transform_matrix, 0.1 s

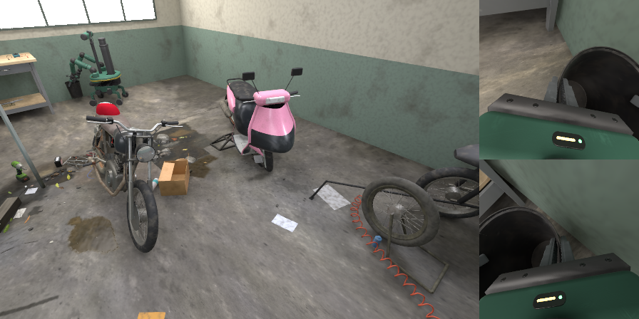R 620 -198 328, 59 8 -80, 3 -100 -8, 11. L 618 25 328, 58 -7 -81, -1 -100 8, 11. Base. Camera -1903 4855 1786, -10 -82 -56, -99 11 1
right matrix: 0.807 0.025 0.590 0.620 -0.030 -0.996 0.083 -0.198 0.590 -0.085 -0.803 0.328; gripper: 0.011
left matrix: 0.815 -0.005 0.579 0.618 0.043 -0.997 -0.070 0.025 0.578 0.082 -0.812 0.328; gripper: 0.011
base: 0.000 0.000 0.000

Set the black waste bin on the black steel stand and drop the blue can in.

right matrix: 0.807 0.010 0.591 0.597 -0.033 -0.998 0.062 -0.220 0.590 -0.069 -0.804 0.373; gripper: 0.000
left matrix: 0.812 0.014 0.584 0.596 0.051 -0.998 -0.046 0.001 0.582 0.067 -0.811 0.371; gripper: 0.000
